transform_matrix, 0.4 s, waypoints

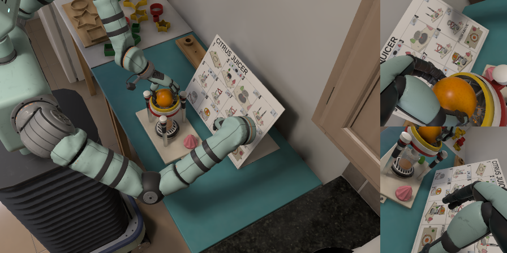R 483 -340 1033, 0 0 -100, 28 96 0, 81, tips 12 -8 104, 18 86 105, 3 86 105. L 416 -83 1017, 1 0 -100, -90 44 -1, 51, tips 15 -8 104, 18 -71 105, 3 -72 104. Base. Camera 93 -875 1999, 28 52 -81, 88 -48 -1
right matrix: -0.959 0.283 -0.002 0.483 0.283 0.959 0.005 -0.340 0.003 0.004 -1.000 1.033; gripper: 0.081; thumb: 0.012 -0.008 0.104; index: 0.018 0.086 0.105; middle: 0.003 0.086 0.105
left matrix: -0.441 -0.898 0.006 0.416 -0.898 0.441 -0.005 -0.083 0.001 -0.008 -1.000 1.017; gripper: 0.051; thumb: 0.015 -0.008 0.104; index: 0.018 -0.071 0.105; middle: 0.003 -0.072 0.104
base: 0.000 0.000 0.000

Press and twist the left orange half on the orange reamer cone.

right matrix: -0.959 0.283 -0.003 0.485 0.283 0.959 0.004 -0.338 0.004 0.003 -1.000 1.033; index: 0.018 0.085 0.105
left matrix: -0.780 -0.626 0.001 0.415 -0.626 0.780 0.000 -0.078 -0.001 -0.001 -1.000 1.011; gripper: 0.036; thumb: 0.017 -0.042 0.096; index: 0.017 -0.050 0.102; middle: 0.004 -0.059 0.103
